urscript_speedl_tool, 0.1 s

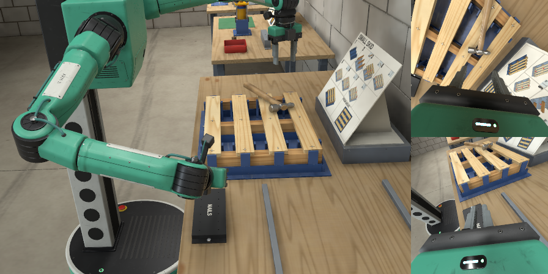R -14 615 1009, 25 46 85, 96 0 -28, 14. L 254 466 1520, 1 100 0, 92 0 39, 60. Base. Camera 749, -3 45 89, 100 6 0

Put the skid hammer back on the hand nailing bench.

speedl(in_tool([0.000, 0.000, 0.000, 0.00, 0.00, 0.00]), a=5) # right
rq_move(223) # right
speedl(in_tool([0.041, 0.006, 0.100, 0.00, 0.00, 0.00]), a=5) # left
rq_move(130) # left
set_base([0.000, 0.000, 0.00])
